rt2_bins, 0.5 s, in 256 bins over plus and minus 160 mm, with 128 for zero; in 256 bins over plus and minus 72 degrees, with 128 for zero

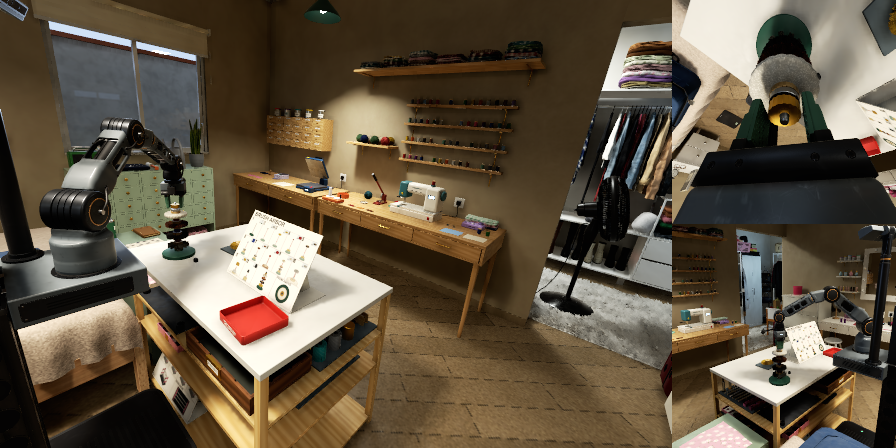R 454 393 1029, 0 0 -100, 84 -54 0, 42. Base. Camera -70 -1037 1428, 72 62 -31, 67 -74 8

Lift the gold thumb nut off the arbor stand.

0 128 128 128 128 128 127 255 128 128 128
